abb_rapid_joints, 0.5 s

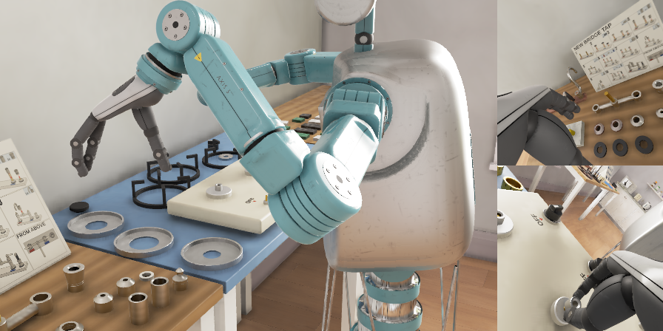R joints 90 51 -92 93 111 -107 -133, 403 -301 86, -1 0 -100, -100 5 1, 5, tips 15 33 124, 16 63 125, 7 44 65. L joints 13 81 42 116 79 -104 29, 389 488 341, 0 0 -100, -97 -25 0, 96, tips 15 12 123, 21 -106 124, 4 -106 125. Torso joints 264. Base. Camera -2 1256 628, 24 -91 -33, -97 -25 -2
T_ROB_R: MoveAbsJ [90.0,50.9,-92.1,92.9,110.7,-107.0,-132.5], vmax, fine, tool0;
T_ROB_R: g_MoveTo 5.3;
T_ROB_R: Set_thumb [15.1,33.2,124.4];
T_ROB_R: Set_index [15.5,62.6,125.0];
T_ROB_R: Set_middle [6.8,44.3,65.1];
T_ROB_L: MoveAbsJ [12.8,80.7,42.4,115.5,78.7,-104.5,29.3], vmax, fine, tool0;
T_ROB_L: g_MoveTo 96.0;
T_ROB_L: Set_thumb [15.1,12.0,123.1];
T_ROB_L: Set_index [21.2,-105.7,124.2];
T_ROB_L: Set_middle [4.1,-106.2,125.3];
Set_torso [264.2];
Set_base [0.0,0.0,0.0];

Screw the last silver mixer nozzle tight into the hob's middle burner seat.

T_ROB_R: MoveAbsJ [89.1,50.6,-92.3,92.4,109.9,-106.3,-133.0], vmax, fine, tool0;
T_ROB_R: g_MoveTo 0.0;
T_ROB_R: Set_thumb [16.1,39.9,122.6];
T_ROB_R: Set_index [16.4,56.1,123.3];
T_ROB_R: Set_middle [6.7,44.3,65.0];
T_ROB_L: MoveAbsJ [12.8,80.8,42.4,115.5,78.7,-104.4,29.3], vmax, fine, tool0;
Set_base [-0.1,0.0,0.0];
